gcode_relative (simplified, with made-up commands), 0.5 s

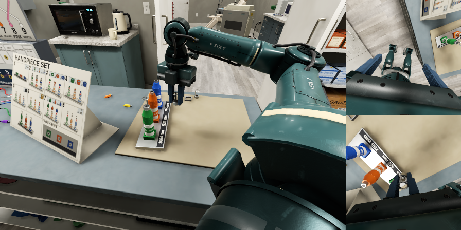R 394 -406 161, 0 1 -100, -97 -24 0, 21. L 353 7 401, 0 0 -100, 0 -100 0, 110. Base. Head -47 38. Camera 88 -63 455, 54 -58 -62, -73 -68 0

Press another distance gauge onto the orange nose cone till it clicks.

T1 G91 G1 X86.3 Y22.2 Z38.4 A0.2 B0.1 C-3.0 S0.0
